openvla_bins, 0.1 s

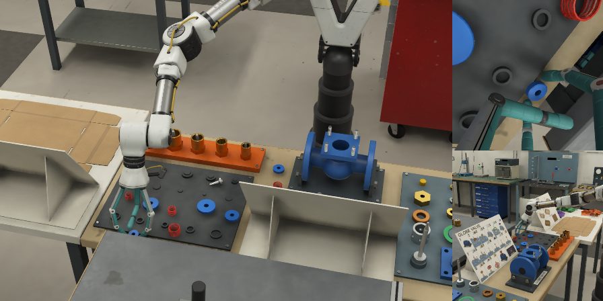R -261 233 1968, -3 95 32, -14 31 -94, 61, tips 0 54 154, 25 14 199, -25 14 200. Base. Camera 1445, -2 -76 -65

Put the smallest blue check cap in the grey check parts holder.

128 128 128 128 128 128 89 128 128 128 128 128 128 128 128 128 128 128 128
